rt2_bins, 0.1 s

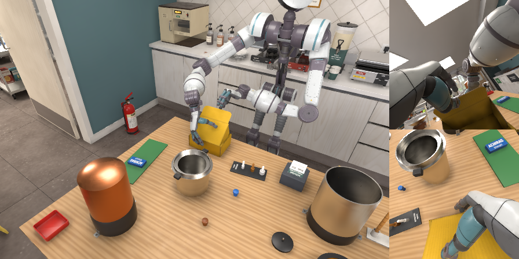R 748 -147 121, -35 67 -65, 72 -26 -64, 117, tips 22 -9 152, 30 128 154, 6 130 155. L 575 -168 240, 86 -8 -50, -50 -4 -87, 18, tips 22 -39 153, 29 -77 155, 6 -77 155. Base. Camera 1755 476 1000, -66 -48 -58, -58 81 0

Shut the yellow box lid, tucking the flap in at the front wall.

0 128 128 128 128 128 128 6 128 128 128 128 128 128 128 128 128 130 127 126 128 128 128 229 128 126 128 128 129 128 128 129 128 128 128 128
